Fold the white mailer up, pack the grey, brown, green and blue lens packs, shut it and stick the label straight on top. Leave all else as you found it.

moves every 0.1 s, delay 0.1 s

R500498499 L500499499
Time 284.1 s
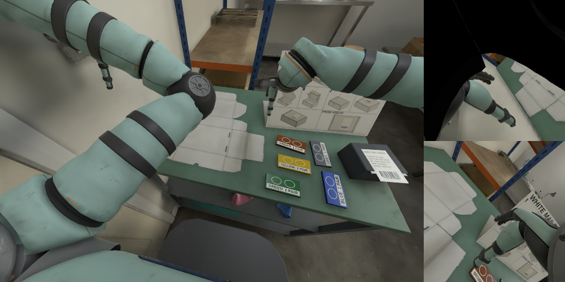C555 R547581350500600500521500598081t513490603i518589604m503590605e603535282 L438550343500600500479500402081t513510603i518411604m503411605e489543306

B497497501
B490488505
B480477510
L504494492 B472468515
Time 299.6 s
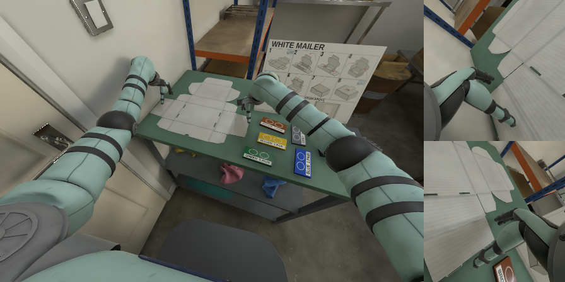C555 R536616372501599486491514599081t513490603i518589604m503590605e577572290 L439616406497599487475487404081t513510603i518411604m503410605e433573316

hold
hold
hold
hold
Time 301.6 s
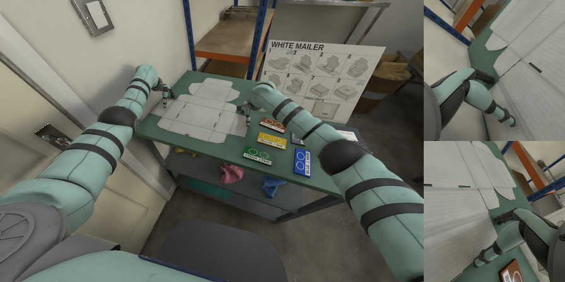C555 R537622374501599489491511599081t513490603i518589604m504590604e575575291 L439622408497599489475489404081t513510603i518411604m503410605e435570318

Rm500500502
hold
Lm501501501
R499503495 L499501494
R495503484 L496501484
R491503473 L492502473
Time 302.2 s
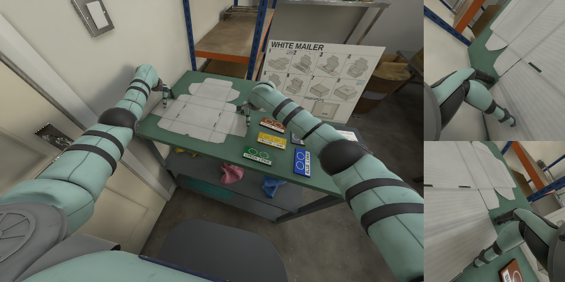C555 R536622373501599489491511599081t513490603i518589604m503591606e575575291 L438622407497599490475489404081t513510603i518411604m504409605e434572317

R489502467m502493501 L489501466498500500500
R489502465497499501500m502491502 L488501464m500504502
R489502465m501491502 L488501465m499505502
R488502466m501491502 L488501466
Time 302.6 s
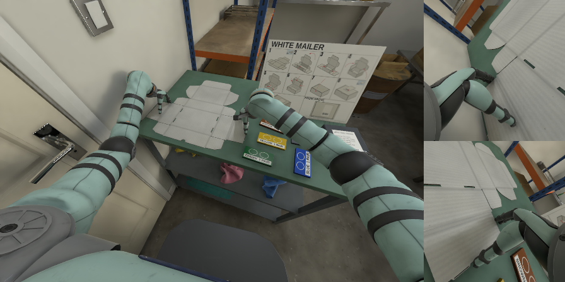C555 R532622361501599490491510599081t513490603i518590604m503594605e583581286 L434622394497599490475490404081t513510603i518410604m504408605e426592306

R488502466 L488502466497500500500m499506501
R488502465i500499501m501492501 L487502466
R488502465m501492501 L487502466m500506501
R489502466 L488502466m500506501
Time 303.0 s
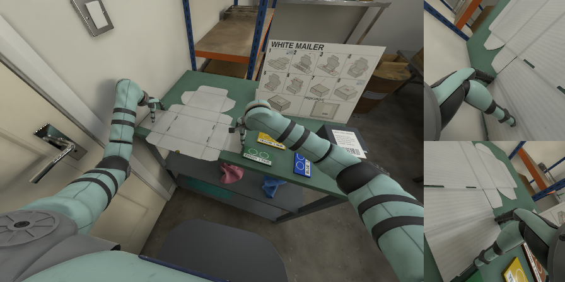C555 R527622346501599490490510599081t513489603i518589604m504591605e587585282 L429622380497599490475490404081t513510603i518411604m503409605e420602295

R489501466 L488501466
R489501467497500500500 L488501467
R492502478 L492501478497500501500m500505501
R497502491m500497501
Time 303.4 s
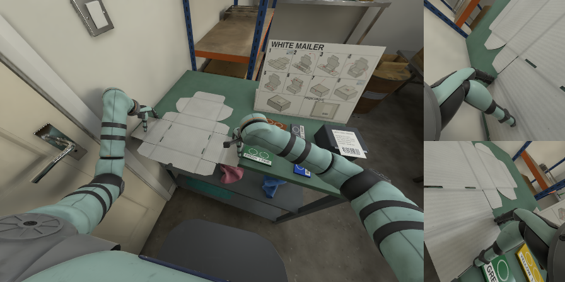C555 R522622332500599489491511599081t513490603i518587605m504588605e589588279 L424622366497599490475489404081t513510603i518411604m503411605e415609284

Ri500502499
R500500499i501503499 L500500500
R502488502m500498501 L501488503498500500500
R503475506 L503474506
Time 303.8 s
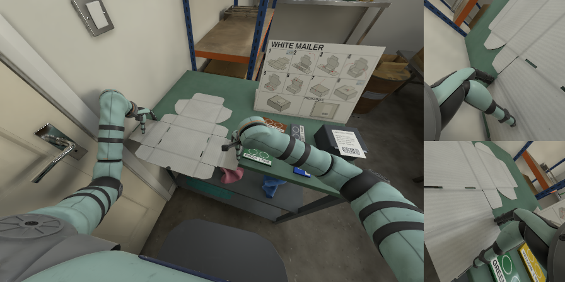C555 R521622331500599488491512599081t513489603i518587605m504587606e589589279 L423622365497599488475488404081t513511603i518411604m503412605e415609284

R502478505m500502500 L503477505m500498499
R502490501499500500500i499500500m500504499 Lm500496499
hold
hold
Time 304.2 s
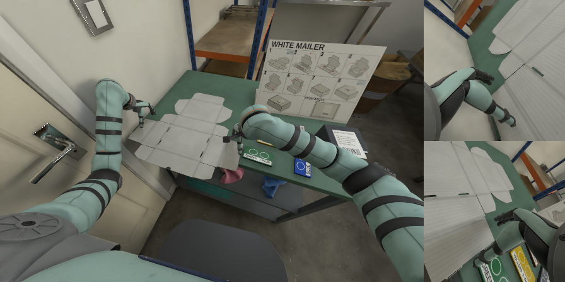C555 R522615332501599486490514599081t513489603i518590604m504587606e589584281 L424615366497599487475486404081t513511603i518411604m503413605e415605288

hold
hold
hold
L500498500
hold
